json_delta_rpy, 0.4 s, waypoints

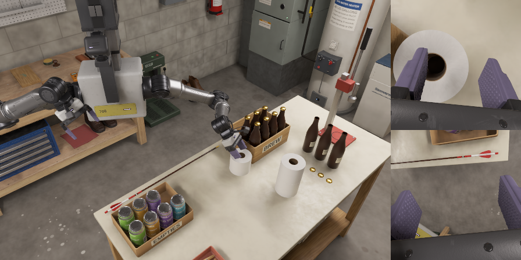R 482 -60 499, 15 43 -89, 55 -78 -29, 94. L 346 602 150, 37 52 -77, 81 -59 0, 63. Base. Camera 1458 237 1264, -76 10 -65, 13 99 -1

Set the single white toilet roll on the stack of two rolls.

{"left": {"position": {"x": 5.3, "y": 7.1, "z": -14.5}, "rotation": {"roll": 0.0, "pitch": -0.2, "yaw": 0.0}, "grip": 0.61}}
